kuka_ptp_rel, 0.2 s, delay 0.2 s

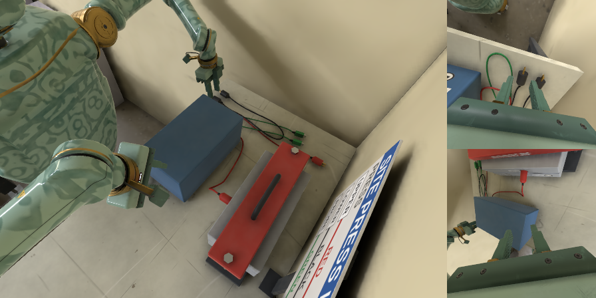R joints 110 40 -84 109 -96 83 -144, 459 -61 253, 9 49 -87, 19 -86 -47, 38. L joints 30 94 -38 126 102 -78 -132, 369 416 54, 17 -3 -98, 17 99 0, 34. Torso joints 322. Base. Camera 672 -232 742, -19 51 -84, 91 40 3

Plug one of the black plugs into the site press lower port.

L: PTP_REL {A1 -1.30, A2 -1.37, A3 -1.34, A4 -1.08, A5 -3.14, A6 1.94, A7 -0.43}
